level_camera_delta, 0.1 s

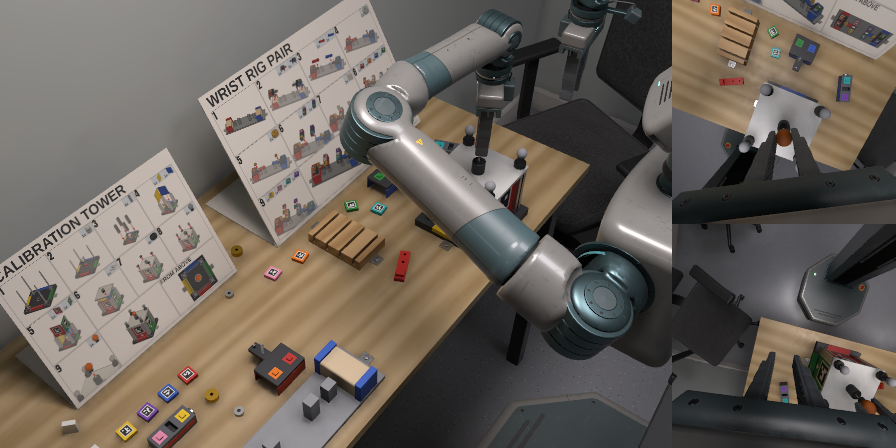R 464 1018 1380, -1 100 0, -53 0 -85, 32. L 267 1059 1255, 0 100 0, 15 0 99, 27. Base. Camera 1275, -2 71 70, 100 3 0

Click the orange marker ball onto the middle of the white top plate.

R500500500 L500503501500500500473 B500500500
